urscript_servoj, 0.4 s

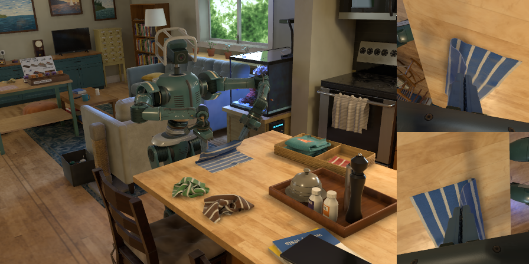R joints 92 38 -94 94 105 -88 -32, 450 -137 96, -19 13 -97, -98 2 19, 3. L joints 95 44 -103 95 123 -66 -48, 456 113 93, -18 -50 -85, 98 -3 -18, 2. Torso joints 457. Base. Camera 1956 -1214 843, -77 54 -33, 58 81 -5
servoj([1.6098, 0.6583, -1.6333, 1.6461, 1.8292, -1.5276, -0.5609]) # right
rq_move(249) # right
servoj([1.6585, 0.7667, -1.7919, 1.6495, 2.1423, -1.1558, -0.8351]) # left
rq_move(251) # left
set_torso([0.457])
set_base([0.000, 0.000, 0.0000])

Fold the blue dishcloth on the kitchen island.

servoj([1.5635, 0.5632, -1.6413, 1.4181, 1.8792, -1.5833, -0.6863]) # right
rq_move(244) # right
servoj([1.5875, 0.6523, -1.7746, 1.4133, 2.2195, -1.2674, -0.9219]) # left
rq_move(254) # left
set_base([0.000, 0.000, -0.0001])
